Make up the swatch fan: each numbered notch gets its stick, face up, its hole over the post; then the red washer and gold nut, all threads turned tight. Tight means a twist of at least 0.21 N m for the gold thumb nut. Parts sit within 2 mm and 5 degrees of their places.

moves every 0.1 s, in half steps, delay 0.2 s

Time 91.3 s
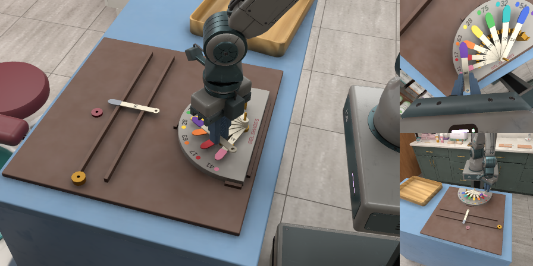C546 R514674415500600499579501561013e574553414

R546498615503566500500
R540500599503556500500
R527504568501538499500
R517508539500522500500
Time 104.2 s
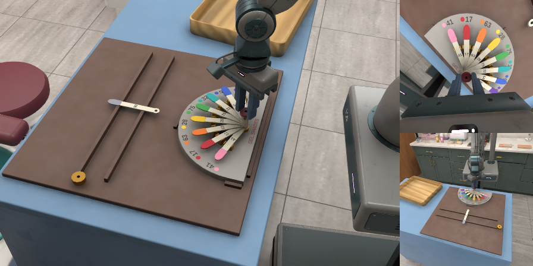C546 R528677434500600500434500575023e580549432

R500510500
R500508500
R500506500
R500506500
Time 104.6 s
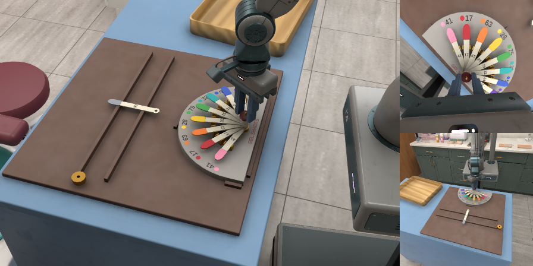C546 R528680434500600500434500575023e578550432

hold
hold
hold
R500500500500500500513
hold
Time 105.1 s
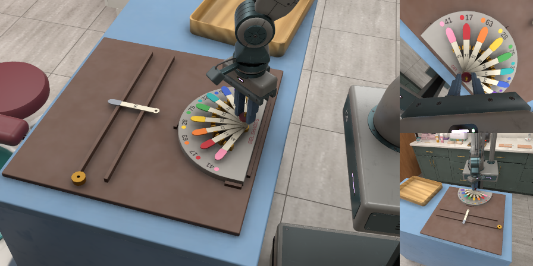C546 R527681434500600500434500575023e577550432

hold
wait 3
R501492501
R500482500500500500504
R500472500
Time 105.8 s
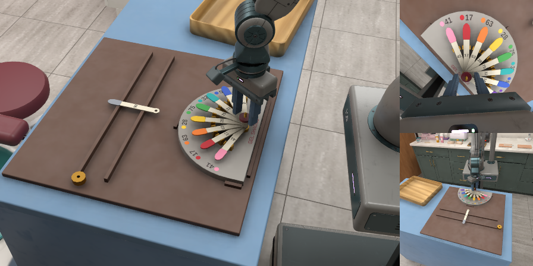C546 R527681434500600500434500575036e577550432

R496470498
R480480494500494500500
R461492484500486500500
R429500473500476500500
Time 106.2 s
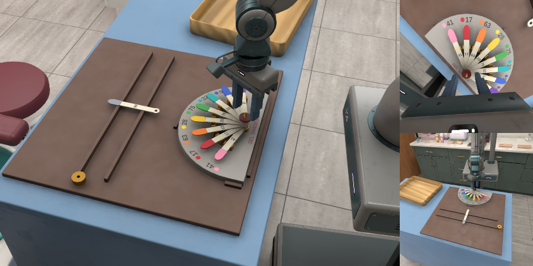C546 R527676434500600500434500575040e581549431

R400500462500466500500
R379502454500458500500e420538493
R370502451499456501500e414546489
R368502448499456501500e414552492
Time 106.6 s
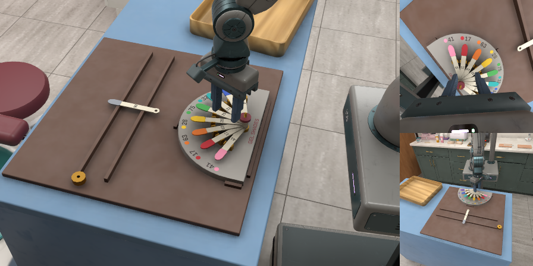C546 R514675429500600500423500564040e573552431

R368500448499454501500
R366502449500454500500
R366502449499454501500
R368502448500456503500
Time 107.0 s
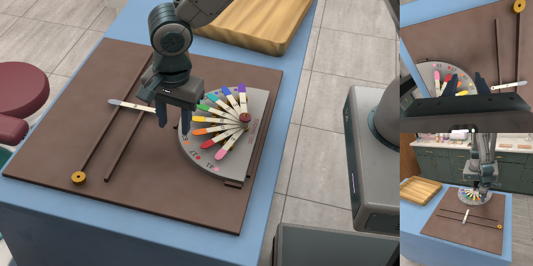C546 R484675417501600500405501532040e550567429

R369502449500456503500
R379506454500460503500
R395516460499464501500
R427534474499476501500
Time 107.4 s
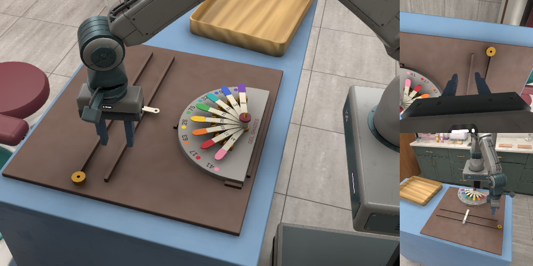C546 R460675407500600500400500504040e537581427

R458550484501486501500
R483544494501494501500
R494528497
R499512501
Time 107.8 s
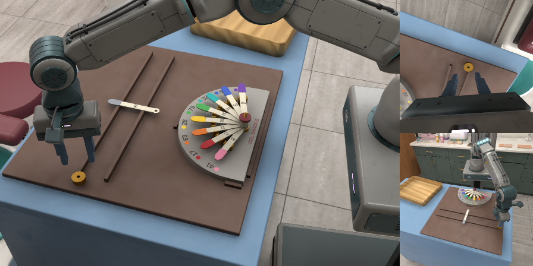C546 R444681401501600500401501486040e526600422

hold
R500502500
hold
hold
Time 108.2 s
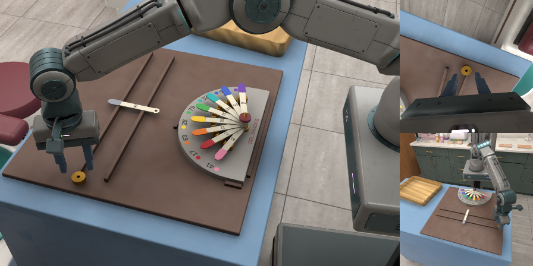C546 R443685401500600500401500485040e524602422

R501506499500498500500
R502512496500494500500
R502518493500490500500
R499520490499488501500
R500520492499492501500
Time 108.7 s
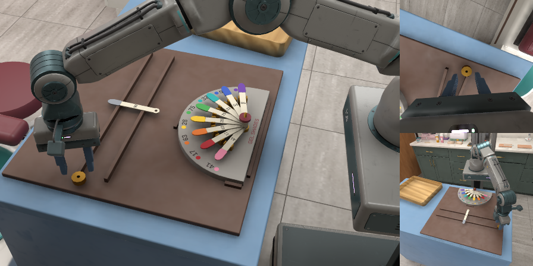C546 R443686401500600500401500483040e524603422

R500518497500496500500
R500514500
R500510500
hold
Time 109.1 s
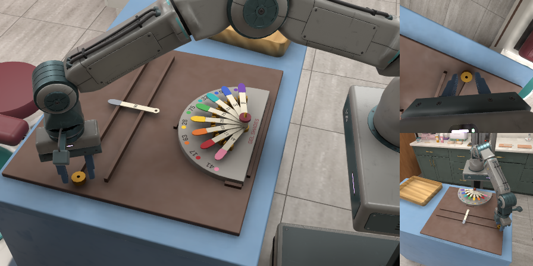C546 R443690399500600500403500477040e524605421

hold
hold
R499500501500498500460
hold
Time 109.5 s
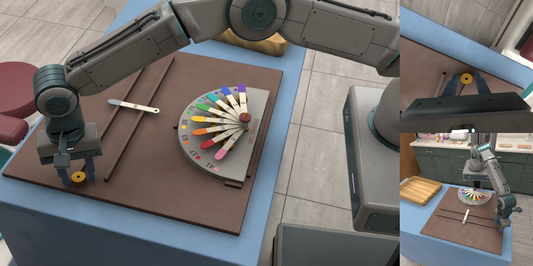C546 R443692399500600500403500477040e523605421

R500500500500500500500
hold
hold
hold
R500492500
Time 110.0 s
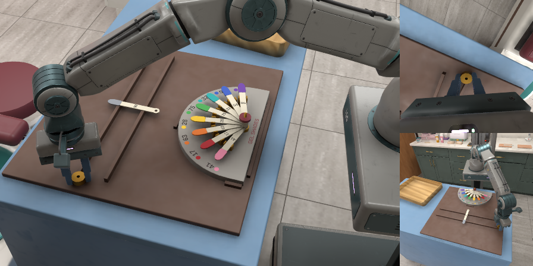C546 R443692399500600500403500477025e523606421

R500478500
R500450500
R501428501
R507420505500498500500
R521432508500494500500
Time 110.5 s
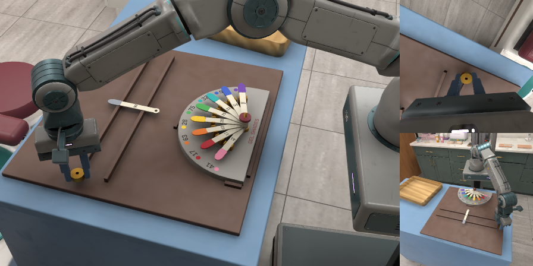C546 R443687399500600500403500477025e524603421

R547456519500484500500
R574478527500476500500
R600490538500468500500
R617496544499462499500
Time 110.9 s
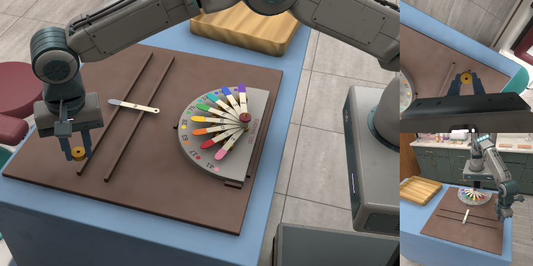C546 R447674401500600500404500472025e529592424

R627498549499458499500
R630498549499458499500
R630498549500458497500
R630498549500458497500
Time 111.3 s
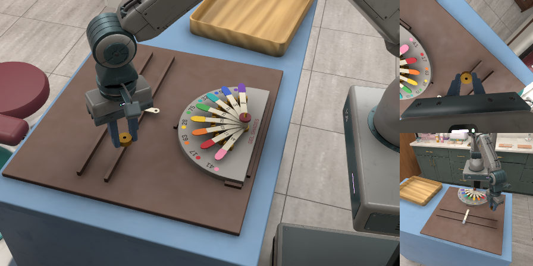C546 R470673410499600500415499448025e544573434

R628498550500458500500
R627498549500460500500
R627498549499460499500
R624500546500460497500
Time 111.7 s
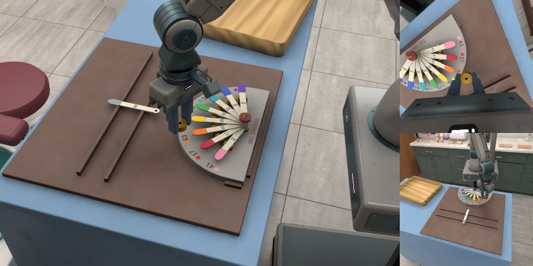C546 R497673420499600500434499425025e562559441

R611500544499464499500
R593500536500468500500
R564502525500478500500
R538506514501488499500
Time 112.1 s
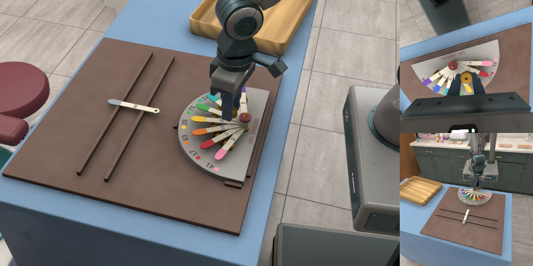C546 R522673430499600500457500410025e581550442

R515508505
R504508502
R500504500
hold
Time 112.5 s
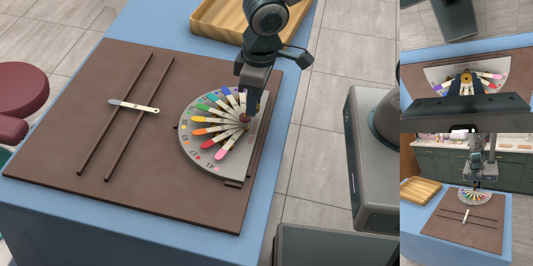C546 R531674434500600500467500406025e587548441

hold
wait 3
R499500501
R496502501
R491504502
